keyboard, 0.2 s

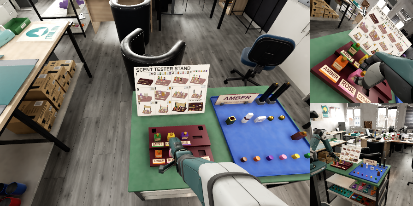R 86 701 239, 0 100 3, -6 -3 100, 17, tips 15 31 124, 22 63 125, 4 64 125. Base. Head 87 53. Camera 776, 0 80 61, 100 0 0

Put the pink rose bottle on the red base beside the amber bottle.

> f5 x15
